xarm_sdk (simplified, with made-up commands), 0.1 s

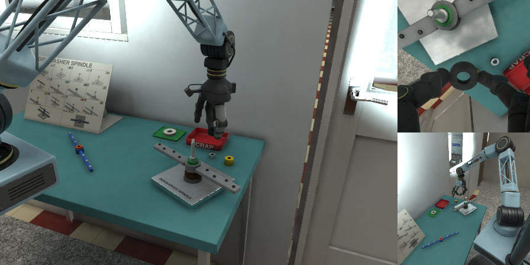R 661 -249 175, 0 1 -100, 61 79 0, 40, tips 0 -33 176, 30 96 176, 0 30 178, -30 94 176. Camera -197 -794 669, 73 52 -45, 58 -81 1
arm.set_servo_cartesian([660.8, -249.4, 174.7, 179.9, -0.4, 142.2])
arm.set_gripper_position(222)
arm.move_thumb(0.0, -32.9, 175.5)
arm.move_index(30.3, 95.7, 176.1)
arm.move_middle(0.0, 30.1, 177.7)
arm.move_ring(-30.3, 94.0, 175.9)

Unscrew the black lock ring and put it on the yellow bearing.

arm.set_servo_cartesian([676.0, -251.8, 161.6, 179.8, 0.1, 133.2])
arm.set_gripper_position(139)
arm.move_thumb(0.0, -20.2, 171.6)
arm.move_index(30.3, 95.3, 176.3)
arm.move_middle(0.0, 10.5, 171.3)
arm.move_ring(-30.3, 94.1, 175.9)
